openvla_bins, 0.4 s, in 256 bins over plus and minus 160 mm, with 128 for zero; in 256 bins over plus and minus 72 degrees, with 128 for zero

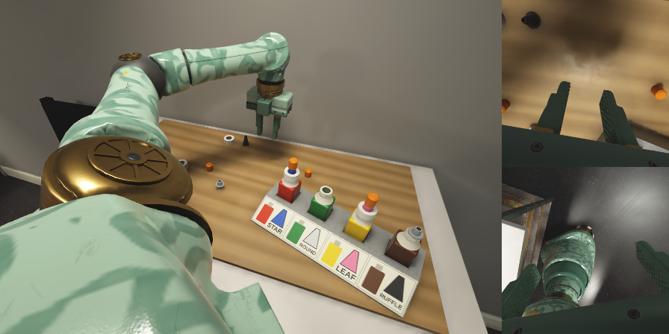R 403 330 -23, 0 74 67, 24 65 -72, 110. L 47 -98 677, -1 74 67, 91 28 -30, 35. Base. Head 63 42. Camera 497, 0 -74 -67

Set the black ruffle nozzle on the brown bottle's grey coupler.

128 128 128 128 128 128 255 89 115 186 128 120 120 82 128 128 128 128 128
